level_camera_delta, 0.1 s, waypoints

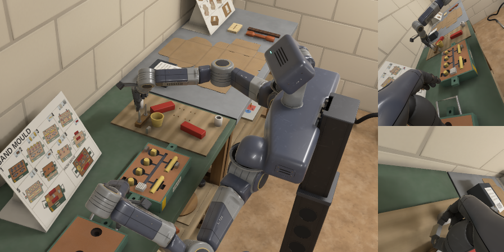R -146 1184 1647, 0 100 0, -30 0 96, 8, tips 15 31 124, 15 64 125, 6 43 69, -10 40 61, -21 39 55. L -127 1046 934, 2 98 17, -7 17 -98, 96, tips 15 12 123, 21 -106 124, 4 -106 125, -13 -107 122, -28 -104 102. Base. Camera 2109, 4 61 79, 100 -7 0

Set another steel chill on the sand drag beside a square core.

R500458474500487500492t501514496i502488496m500500498r500500498l500500498 L500500500500501500500 B500501500
